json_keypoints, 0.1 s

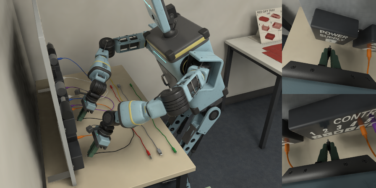R 642 10 83, 58 0 -81, -1 -100 -1, 11. L 645 306 84, 58 -1 -82, -1 -100 0, 11. Base. Camera 743 1298 1007, -29 -80 -53, -93 36 -3
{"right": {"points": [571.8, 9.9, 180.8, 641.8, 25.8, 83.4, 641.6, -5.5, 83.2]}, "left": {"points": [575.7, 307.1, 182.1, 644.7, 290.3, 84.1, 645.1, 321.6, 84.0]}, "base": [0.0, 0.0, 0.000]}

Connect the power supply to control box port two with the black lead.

{"right": {"points": [576.3, 9.1, 180.9, 646.3, 19.3, 83.4, 646.2, -0.7, 83.2]}, "left": {"points": [579.5, 307.9, 182.2, 648.6, 296.8, 84.1, 648.8, 316.8, 84.1]}, "base": [0.1, 0.0, 0.000]}
